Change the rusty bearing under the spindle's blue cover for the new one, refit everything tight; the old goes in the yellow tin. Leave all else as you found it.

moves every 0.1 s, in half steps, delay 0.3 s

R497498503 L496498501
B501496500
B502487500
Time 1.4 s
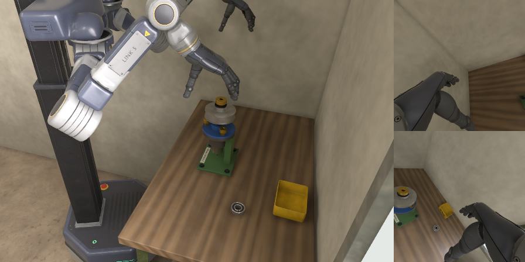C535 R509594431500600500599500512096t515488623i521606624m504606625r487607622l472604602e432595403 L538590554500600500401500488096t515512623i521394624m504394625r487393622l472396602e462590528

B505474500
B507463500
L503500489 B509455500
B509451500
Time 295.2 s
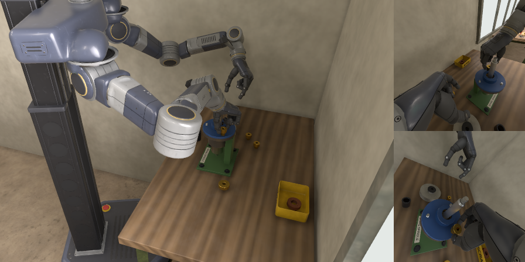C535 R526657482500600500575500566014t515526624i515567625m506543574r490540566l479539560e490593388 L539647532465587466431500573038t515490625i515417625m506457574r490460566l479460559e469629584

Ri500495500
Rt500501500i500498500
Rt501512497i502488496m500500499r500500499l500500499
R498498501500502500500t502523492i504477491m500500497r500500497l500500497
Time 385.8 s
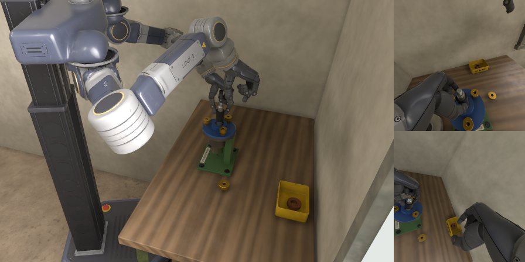C535 R530607447500600500590500543017t514524625i515570626m507543574r490541566l478540560e466577371 L523647495494591460401500514013t515473624i515435625m507455563r490457556l478458551e472615592

hold
L498500501
L499504503
L499508503
L496508501
L496510501
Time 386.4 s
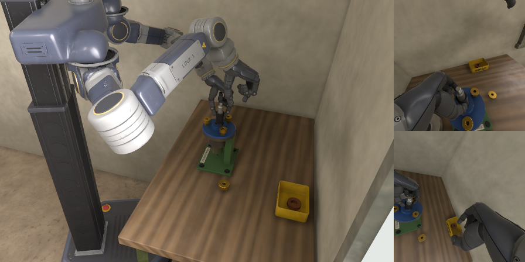C535 R530607447500600500590500543017t514524625i515570626m507543574r490541566l478540560e466577371 L523649495495591460401500513013t515473624i515435625m507455563r490457556l478458551e471615592

L498510501
L499508503
L499508503t503479493
L498510501
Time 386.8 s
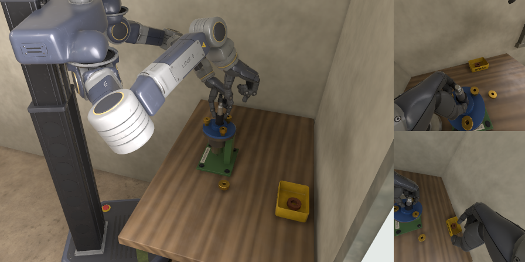C535 R530607447500600500590500543017t514524625i515570626m507543574r490541566l478540560e466577371 L523651495495591460401500513013t515473624i515435625m507455563r490457556l478458551e471616592

L496510501
L496508501
L498498501
hold
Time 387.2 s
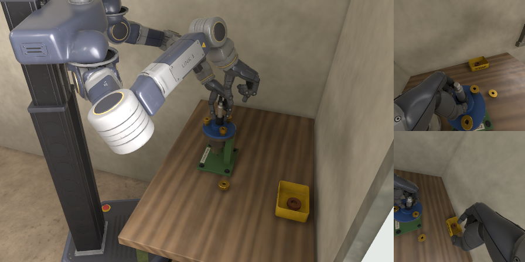C535 R530607447500600500590500543017t514524625i515570626m507543574r490541566l478540560e466577371 L523653495495591460401500514013t515473624i515435625m507455563r490457556l478458551e470618592

hold
hold
hold
hold
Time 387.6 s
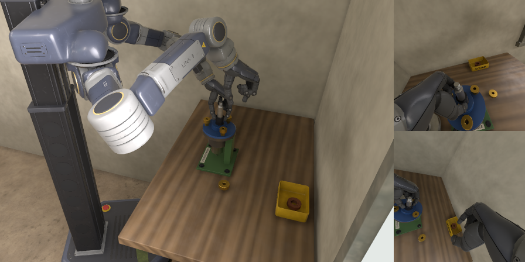C535 R530607447500600500590500543017t514524625i515570626m507543574r490541566l478540560e466577371 L523653495495591460401500513013t516473624i515435625m507455563r490457556l478458551e470618592

Lt501486496i502513496
Lt500497499i500503499
Lt500501500i500499500
L498496501t500502500i500498500
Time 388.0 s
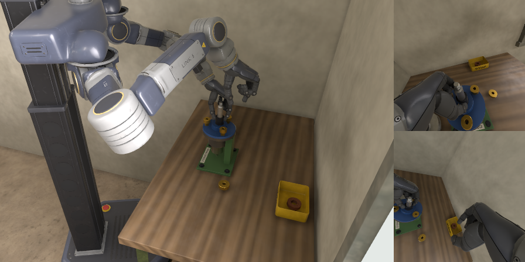C535 R530607447500600500590500543017t514524625i515570626m507543574r490541566l478540560e466577371 L523653495495591460401500513013t516473624i515435625m507455563r490457556l478458551e470618592

L498482501t500503500i500497500
L499464503t500505500i500494500m500500501r500500501l500500501
L499454511502500499500t500513500i500486500m500501505r500502504l500501504
L500458521506498500500m500501506r500501504l500501503
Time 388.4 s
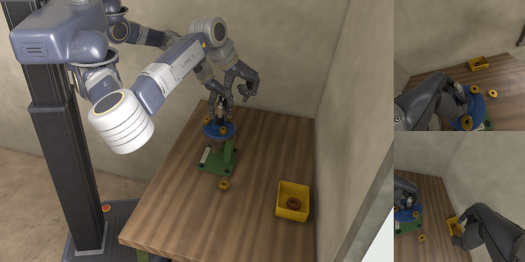C535 R530607447500600500590500543017t514524625i515570626m507543574r490541566l478540560e466577371 L523653495495591460401500513017t516476624i515433625m507455563r490457556l478458551e470618592

L507488548514492498500t499508500i500491500m500500506r500502506l501502505e495472518
L513524574520486498500m500500506r500501505l500501503e481484525
L515546581521486500500m500500505r500500504l500500503e474496525
L515558579521486500500r500500502l500500502e473504521
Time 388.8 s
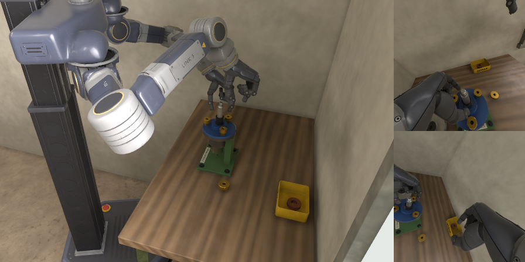C535 R530607447500600500590500543017t514524625i515570626m507543574r490541566l478540560e466577371 L524644498496593463401500512034t516487624i515420625m507456568r490459559l478459554e472613593

L513566574521486500500m500500502r500500502e477510514
L511572568521488500500l501500501e480514509
L512576565521490500500r500500502l501500501e483518505
L511578562519490500500e484520503
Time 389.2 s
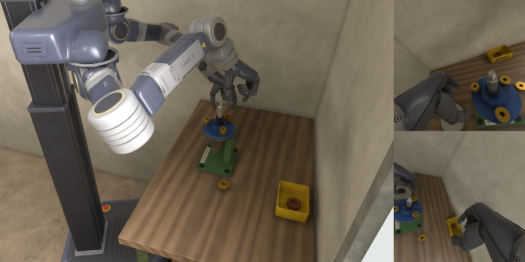C535 R530607447500600500590500543017t514524625i515570626m507543574r490541566l478540560e466577371 L528656517500598478400500501037t515489624i515418625m507456573r490459564l478460558e467612598

L511574555515490502500l500501501e487520500
L509566549513490500500e492518496
L506550538511492501500
L503532524508496499500
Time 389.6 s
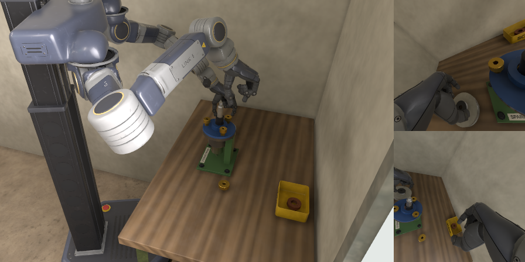C535 R530607447500600500590500543017t514524625i515570626m507543574r490541566l478540560e466577371 L531673531500600493400500493037t515489624i515418625m507456574r490459566l479460559e462615600

L502516512
L499504504
hold
hold
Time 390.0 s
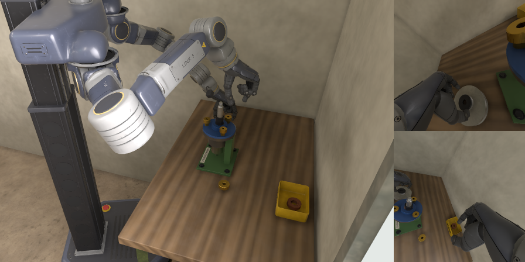C535 R530607447500600500590500543017t514524625i515570626m507543574r490541566l478540560e466577371 L533683539500600500401500488037t515489624i515418625m507456574r490459566l479461559e461619600

L497510505501498502500
L497522511
L499526509
L499526503
L498524501
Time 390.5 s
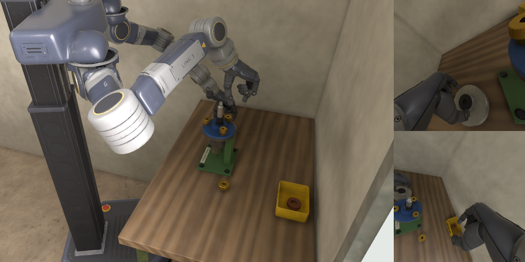C535 R530607447500600500590500543017t514524625i515570626m507543574r490541566l478540560e466577371 L533684539500600500401500488037t515489624i515418625m507456574r490459566l479461559e460619599

L497520499
L498512501
hold
hold
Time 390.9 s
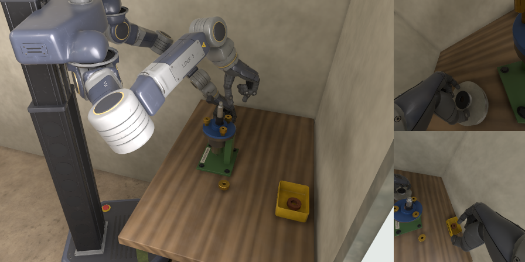C535 R530607447500600500590500543017t514524625i515570626m507543574r490541566l478540560e466577371 L533690540499600500401499487037t515489624i515418625m507456574r490459566l479461559e459622599

hold
Lt500495500i500505500
hold
Lt500495500i500505500
Lt500496500i500505500
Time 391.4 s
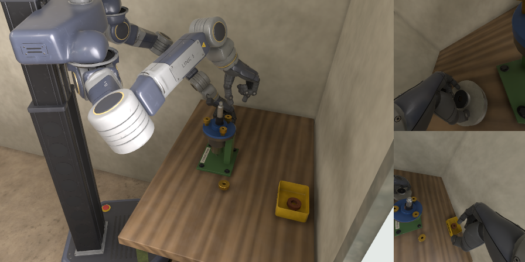C535 R530607447500600500590500543017t514524625i515570626m507543574r490541566l478540560e466577371 L533692540499600500401499487037t515489624i515418625m507456574r490459566l479461559e459623598

Lt500496500i500505500
Li500505500
Lt500496500i500505500
Lt500496500i500505500
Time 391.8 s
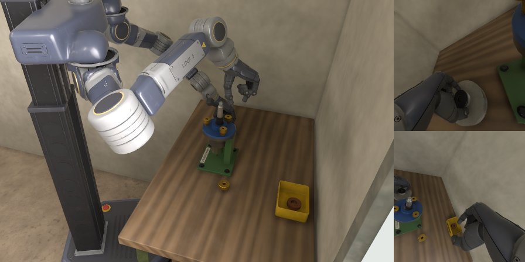C535 R530607447500600500590500543017t514524625i515570626m507543574r490541566l478540560e466577371 L533692540499600500401499487027t515483624i515425625m507456574r490459566l479461559e459623598

Lt500499500i500499500
Lt501491499i501510498m500500499r500500499l500500499
Lt502480495i503521494m500500497r500500497l501500498
Lt502472492i504529491l501500497
Lm500500497r500500497
Lt502472491i503528490m500500497r500500497l501499497
Lm500500497
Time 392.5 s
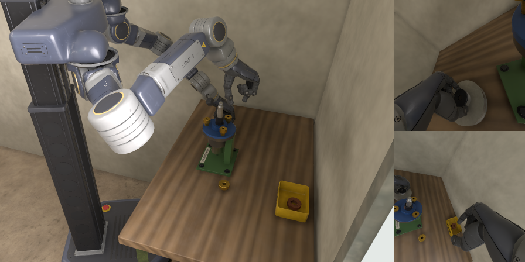C535 R530607447500600500590500543017t514524625i515570626m507543574r490541566l478540560e466577371 L533692540499600500401499487021t515478624i516430625m507456572r490459565l479461558e459623598

Lm500500497r500500497l500500498
Lm500500497r499500497l500500498
hold
L498496501m500500497r500499497l500499498e504492501
L498482501e508484504
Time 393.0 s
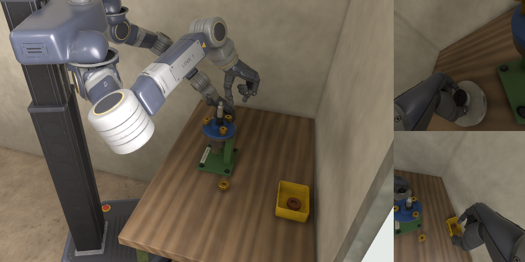C535 R530607447500600500590500543017t514524625i515570626m507543574r490541566l478540560e466577371 L533692540499600500401499487020t515478624i514430625m507456568r491460561l479460555e459623598

L499464498
L499440492m500499498r499499499l500499499
L496420487
L495412483e520464504
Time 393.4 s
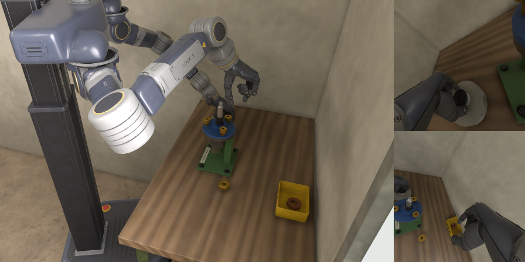C535 R530607447500600500590500543017t514524625i515570626m507543574r490541566l478540560e466577371 L532691540499600500401499487020t515478624i514430625m507456565r490459558l479460552e459622599

L494412481r500499499l500499499e524458503
L494414481e525462498
L496414480e525460498
L494414481e525462494
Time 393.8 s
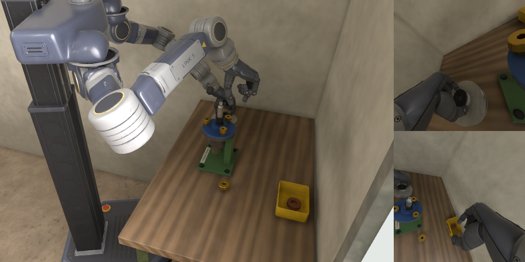C535 R530607447500600500590500543017t514524625i515570626m507543574r490541566l478540560e466577371 L532677538499600500401499487021t515478624i514430625m507455563r490458557l478459551e462616600

L494414481e525464492
L494414481e525460492
L494414481e526456490
L494414481e525456488
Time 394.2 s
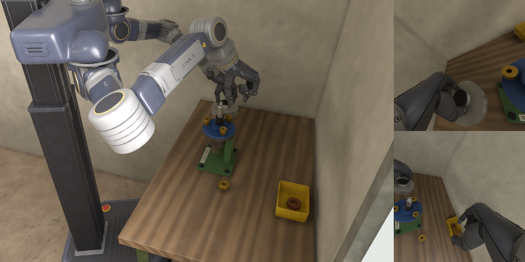C535 R530607447500600500590500543017t514524625i515570626m507543574r490541566l478540560e466577371 L531659534499600500401499487021t515478624i514430625m507455563r490457556l478458551e467608600

L494416481e525456486
L495416483e524454484
L494414481e524452482
L494414475e526452477
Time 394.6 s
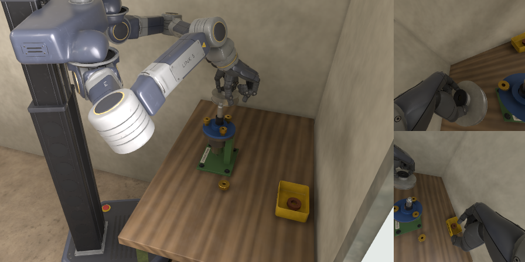C535 R530607447500600500590500543017t514524625i515570626m507543574r490541566l478540560e466577371 L530640529499600500401499488021t515478624i514430625m507455563r490457556l478458551e472599598

L492422467e528454468
L486444450e536466455
L483466434e541476445
L485490425e541484443
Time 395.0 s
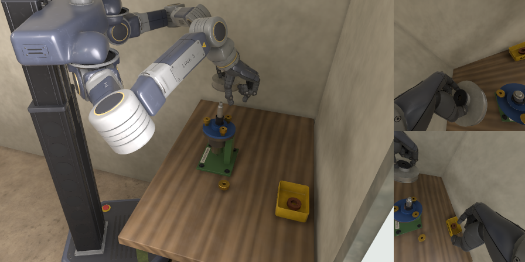C535 R530607447500600500590500543017t514524625i515570626m507543574r490541566l478540560e466577371 L529623525499600500401499488020t515478624i514430625m507455563r490457556l478458551e477589594

L482514424e539496437
L481524426t501472491e535500437
L483526432e529504445
L488518447e522508455
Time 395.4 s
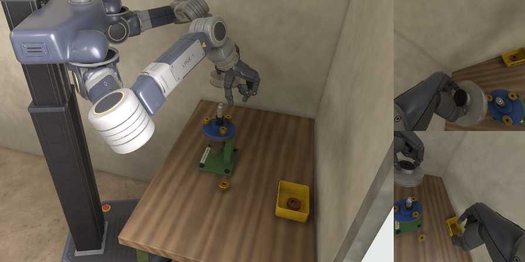C535 R530607447500600500590500543017t514524625i515570626m507543574r490541566l478540560e466577371 L527616511499600500401499488020t515478624i514430625m507455563r490457556l478458551e485583582

L489510464e514506466
L493504483e507500481
hold
L497492503
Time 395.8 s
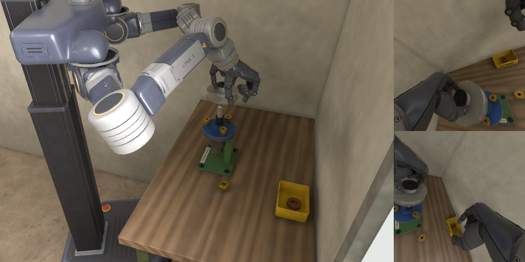C535 R530607447500600500590500543017t514524625i515570626m507543574r490541566l478540560e466577371 L524622496499600500401499488020t515478624i514430625m507455563r490457556l478458551e492584570

hold
hold
hold
L496496501
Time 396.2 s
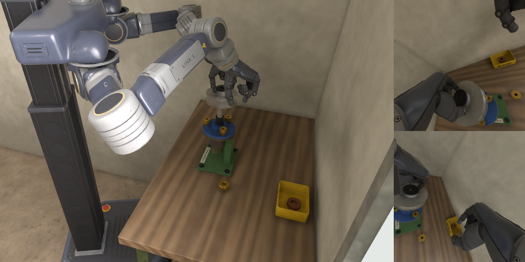C535 R530607447500600500590500543017t514524625i515570626m507543574r490541566l478540560e466577371 L523623493499600500401499487020t515478624i514430625m507455563r490457556l478458551e492584567

L499500503504500499500
L499504503
L496504501
L496504501
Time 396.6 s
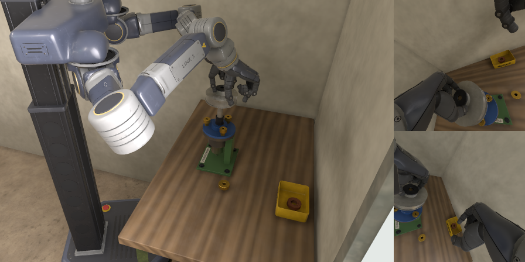C535 R530607447500600500590500543017t514524625i515570626m507543574r490541566l478540560e466577371 L523623493499600500401499487020t515478624i514430625m507455563r490457556l478458551e492584567

L496504501
L497504503
L496502501
L498502501
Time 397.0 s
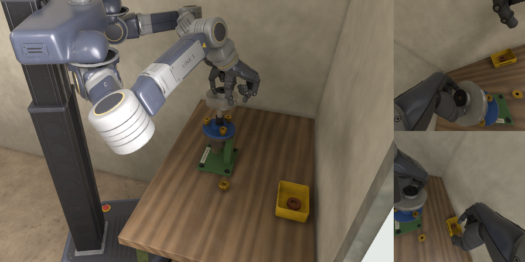C535 R530607447500600500590500543017t514524625i515570626m507543574r490541566l478540560e466577371 L523625493500600502401500488020t515478624i514430625m507455563r490457556l478458551e493585567

L498504501
L497504503
L497504503
L496502501
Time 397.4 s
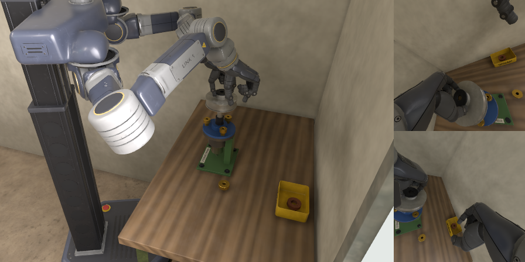C535 R530607447500600500590500543017t514524625i515570626m507543574r490541566l478540560e466577371 L523627493500600502401500487020t515478624i514430625m507455563r490457556l478458551e493586567

L496502501
L496502501
L499504503
L499502503
